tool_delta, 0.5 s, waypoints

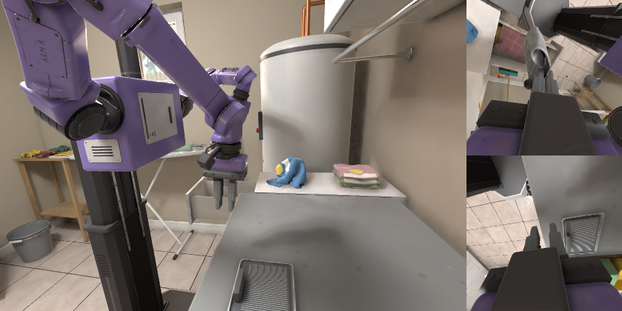R -35 239 466, -9 100 2, 97 9 -23, 21. L -16 110 884, -34 94 -3, -94 -34 -9, 5. Base. Camera 1222, -2 25 97, 100 6 0

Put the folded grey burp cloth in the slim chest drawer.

R500500500 L423539547474483533495 B500500500
